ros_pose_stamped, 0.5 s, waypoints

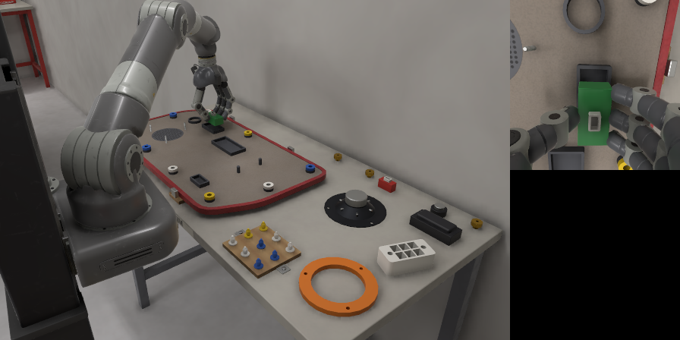R 539 563 949, 5 0 -100, 99 10 5, 30, tips 0 -28 175, 30 25 178, 0 25 178, -30 25 178. Base. Camera -54 -757 1516, 43 76 -48, 86 -51 -2
pose: {position: {x: 0.5391, y: 0.5634, z: 0.9491}, orientation: {x: 0.670, y: 0.742, z: 0.017, w: 0.018}}
gripper: {position: 0.0297}
thumb: {thumb_x: 0.0000, thumb_y: -0.0282, thumb_z: 0.1751}
index: {index_x: 0.0303, index_y: 0.0246, index_z: 0.1777}
middle: {middle_x: 0.0000, middle_y: 0.0248, middle_z: 0.1777}
ring: {ring_x: -0.0303, ring_y: 0.0249, ring_z: 0.1777}
base: {forward: 0.0000, left: 0.0000, turn_left: 0.000}

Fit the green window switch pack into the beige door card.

pose: {position: {x: 0.5404, y: 0.5733, z: 0.9397}, orientation: {x: 0.670, y: 0.742, z: 0.021, w: 0.018}}
gripper: {position: 0.0148}
thumb: {thumb_x: 0.0000, thumb_y: 0.0008, thumb_z: 0.1629}
index: {index_x: 0.0303, index_y: 0.0094, index_z: 0.1723}
middle: {middle_x: 0.0000, middle_y: 0.0096, middle_z: 0.1723}
ring: {ring_x: -0.0303, ring_y: 0.0097, ring_z: 0.1723}
base: {forward: 0.0002, left: 0.0000, turn_left: -0.001}
